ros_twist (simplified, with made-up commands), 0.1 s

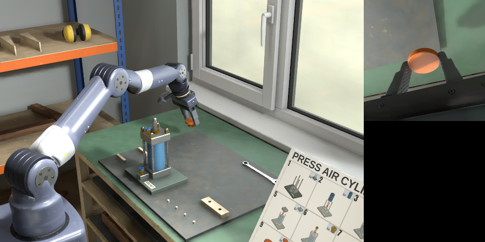R 755 217 83, 34 1 -94, -3 100 0, 50. Base. Camera -233 -1166 826, 52 76 -40, 82 -57 -2

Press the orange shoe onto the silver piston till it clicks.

twist: {linear: {x: -0.152, y: -0.103, z: 0.145}, angular: {x: 0.00, y: 0.00, z: 0.00}}
gripper: {position: 0.040}
cmd_vel: {linear: {x: 0.000, y: 0.000}, angular: {z: 0.00}}
